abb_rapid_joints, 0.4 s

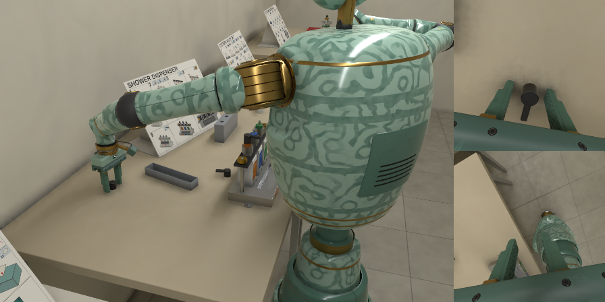R joints 99 77 -86 128 -124 116 72, 355 -335 270, 1 0 -100, -86 -51 -1, 37. L joints 73 50 -97 52 114 -74 56, 513 483 14, -1 0 -100, -55 83 0, 48. Torso joints 381. Base. Camera -695 759 730, 77 -45 -45, -50 -86 0
T_ROB_R: MoveAbsJ [98.7,77.2,-86.1,127.9,-124.3,116.5,71.6], vmax, fine, tool0;
T_ROB_R: g_MoveTo 37.0;
T_ROB_L: MoveAbsJ [73.0,50.2,-96.8,52.1,114.1,-74.1,56.1], vmax, fine, tool0;
T_ROB_L: g_MoveTo 48.1;
Set_torso [380.6];
Set_base [0.0,0.0,0.0];

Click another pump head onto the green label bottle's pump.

T_ROB_L: MoveAbsJ [72.8,50.1,-96.7,51.8,114.1,-74.0,55.9], vmax, fine, tool0;
T_ROB_L: g_MoveTo 8.1;
Set_base [0.1,0.1,0.0];
